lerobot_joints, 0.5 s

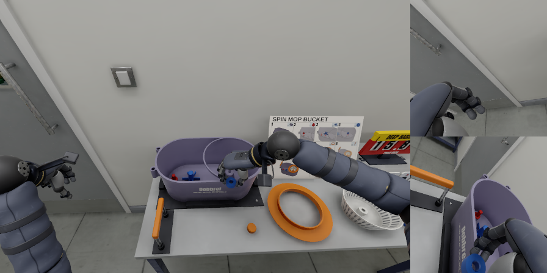R joints 52 54 -57 123 71 -65 2, 450 -130 202, 0 0 -100, 52 85 0, 26, tips 15 26 124, 24 67 125, 5 66 125, -10 41 57, -22 42 51. L joints 20 12 20 126 4 -113 4, 469 379 222, 0 -1 -100, -92 -39 0, 47, tips 15 -16 124, 24 -78 125, 6 -78 125, -10 -40 66, -21 -38 59. Torso joints 740. Base. Camera 134 -9 675, 76 -8 -65, -11 -99 0
{"right_j1.pos": 52.4, "right_j2.pos": 54.0, "right_j3.pos": -56.8, "right_j4.pos": 122.6, "right_j5.pos": 71.3, "right_j6.pos": -65.0, "right_j7.pos": 2.1, "right_grip.pos": 27, "right_thumb_x.pos": 14.8, "right_thumb_y.pos": 26.1, "right_thumb_z.pos": 124.3, "right_index_x.pos": 23.7, "right_index_y.pos": 67.0, "right_index_z.pos": 125.5, "right_middle_x.pos": 5.5, "right_middle_y.pos": 66.5, "right_middle_z.pos": 125.1, "right_ring_x.pos": -9.5, "right_ring_y.pos": 41.5, "right_ring_z.pos": 56.7, "right_little_x.pos": -21.8, "right_little_y.pos": 41.8, "right_little_z.pos": 50.8, "left_j1.pos": 20.4, "left_j2.pos": 12.5, "left_j3.pos": 19.5, "left_j4.pos": 126.2, "left_j5.pos": 3.6, "left_j6.pos": -112.8, "left_j7.pos": 4.4, "left_grip.pos": 49, "left_thumb_x.pos": 15.2, "left_thumb_y.pos": -15.9, "left_thumb_z.pos": 124.1, "left_index_x.pos": 23.8, "left_index_y.pos": -77.9, "left_index_z.pos": 125.4, "left_middle_x.pos": 6.1, "left_middle_y.pos": -78.0, "left_middle_z.pos": 125.0, "left_ring_x.pos": -9.8, "left_ring_y.pos": -40.2, "left_ring_z.pos": 66.1, "left_little_x.pos": -21.3, "left_little_y.pos": -38.5, "left_little_z.pos": 59.2, "t1.pos": 740.5, "forward.pos": 0.0, "left.pos": 0.0, "turn_left.pos": 0.0}

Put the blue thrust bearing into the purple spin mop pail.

{"right_j1.pos": 54.2, "right_j2.pos": 46.0, "right_j3.pos": -56.6, "right_j4.pos": 101.5, "right_j5.pos": 64.0, "right_j6.pos": -63.0, "right_j7.pos": 5.5, "right_grip.pos": 11, "right_thumb_x.pos": 16.8, "right_thumb_y.pos": 45.4, "right_thumb_z.pos": 119.2, "right_index_x.pos": 22.2, "right_index_y.pos": 56.2, "right_index_z.pos": 122.3, "right_middle_x.pos": 5.9, "right_middle_y.pos": 58.6, "right_middle_z.pos": 122.3, "right_ring_x.pos": -10.5, "right_ring_y.pos": 42.4, "right_ring_z.pos": 55.8, "right_little_x.pos": -21.5, "right_little_y.pos": 41.9, "right_little_z.pos": 50.5, "left_j1.pos": 20.4, "left_j2.pos": 12.5, "left_j3.pos": 19.5, "left_j4.pos": 126.2, "left_j5.pos": 3.6, "left_j6.pos": -112.8, "left_j7.pos": 4.4, "left_grip.pos": 49, "left_thumb_x.pos": 15.3, "left_thumb_y.pos": -15.9, "left_thumb_z.pos": 124.1, "left_index_x.pos": 23.8, "left_index_y.pos": -78.6, "left_index_z.pos": 125.4, "left_middle_x.pos": 6.0, "left_middle_y.pos": -78.4, "left_middle_z.pos": 124.8, "left_ring_x.pos": -9.9, "left_ring_y.pos": -40.1, "left_ring_z.pos": 65.6, "left_little_x.pos": -20.6, "left_little_y.pos": -38.6, "left_little_z.pos": 58.9, "t1.pos": 740.5, "forward.pos": 0.0, "left.pos": 0.0, "turn_left.pos": 0.0}
